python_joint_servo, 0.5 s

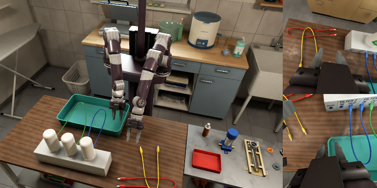R joints -26 22 37 90 -23 15 40, 476 -15 186, 31 4 -95, 12 -99 0, 33. L joints -9 17 72 48 -51 7 58, 609 122 180, 62 0 -79, 0 -100 0, 45. Torso joints 831. Base. Camera 1279 307 1148, -73 -16 -66, -24 97 3
right.servo_j([-0.446, 0.386, 0.644, 1.568, -0.395, 0.264, 0.694])
right.gripper.move(0.033)
left.servo_j([-0.163, 0.297, 1.263, 0.840, -0.898, 0.126, 1.019])
left.gripper.move(0.045)
torso.move(0.831)
base.move(0.000, 0.000, 0.000)

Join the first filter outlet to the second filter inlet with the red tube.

base.move(0.000, 0.147, 0.001)
